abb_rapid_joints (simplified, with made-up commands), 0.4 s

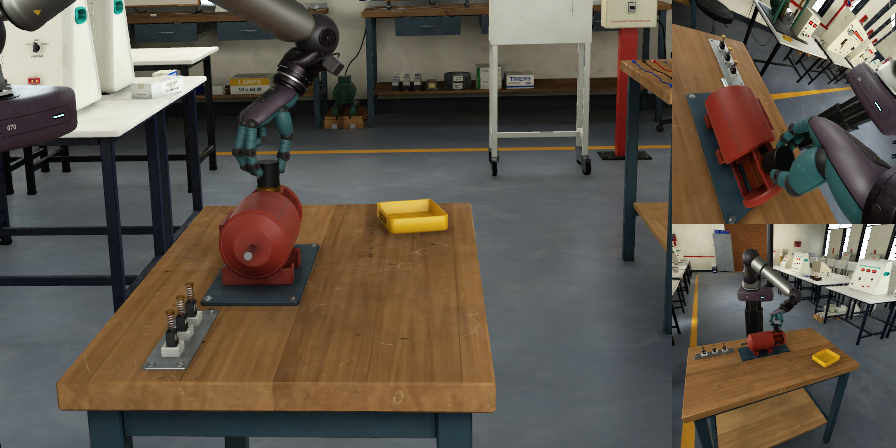R joints -6 65 44 71 134 -97 1, 501 189 162, 1 1 -100, -58 -81 -1, 29, tips 15 24 124, 24 68 125, 6 68 124, -10 40 59, -21 40 53. Torso joints 833. Base. Camera 1357 -1442 531, -40 88 -25, 91 40 -3
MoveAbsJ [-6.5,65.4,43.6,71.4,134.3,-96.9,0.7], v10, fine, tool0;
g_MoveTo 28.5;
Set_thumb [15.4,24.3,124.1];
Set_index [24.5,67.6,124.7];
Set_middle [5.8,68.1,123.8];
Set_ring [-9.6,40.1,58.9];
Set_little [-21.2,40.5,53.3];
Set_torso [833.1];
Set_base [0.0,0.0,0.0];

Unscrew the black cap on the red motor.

MoveAbsJ [-4.6,56.3,45.9,95.7,104.5,-80.0,-32.8], v300, fine, tool0;
g_MoveTo 13.9;
Set_thumb [17.7,54.8,113.6];
Set_index [21.5,54.1,120.7];
Set_middle [5.5,56.8,120.0];
Set_ring [-10.1,41.4,56.8];
Set_little [-21.3,41.4,51.0];
Set_base [0.0,-0.2,0.0];
